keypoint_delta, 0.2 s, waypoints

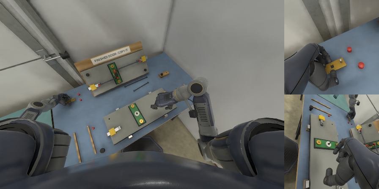R 109 521 203, 0 100 0, -100 0 0, 26, tips 16 18 107, 16 75 108, 7 44 74, -10 40 66, -21 39 60. L -560 686 332, 30 94 16, 47 -1 -88, 12, tips 17 -28 107, 18 -64 108, 6 -45 66, -10 -41 57, -21 -40 52. Base. Head 0 60. Camera 691, 0 87 50, 100 0 0

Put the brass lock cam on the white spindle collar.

R501500499503500501494500501t500500501i500500500m500500500r500500500l500500500 L500477500495500510506500489t500495497i501507497m500500497r499499499l500499499 B500500500 E500499
